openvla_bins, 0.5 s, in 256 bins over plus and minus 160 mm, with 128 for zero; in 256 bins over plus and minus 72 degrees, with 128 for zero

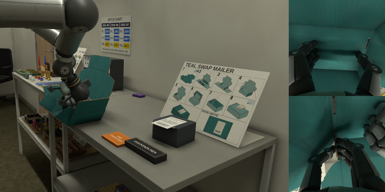R -227 60 1091, 36 72 59, -65 -26 72, 0, tips 0 -9 144, 23 4 146, 0 5 146, -23 5 147. L -355 71 1177, -3 98 22, -61 -19 77, 99, tips 0 59 144, 23 -58 147, 0 -57 147, -23 -57 146. Base. Camera 367, 4 -97 -22

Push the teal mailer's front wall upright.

127 136 129 129 128 127 0 128 128 128 128 128 128 128 128 128 128 128 128 128 128 128 128 128 128 170 128 128 129 128 128 128 128 128 128 128 128 128 128 128 128
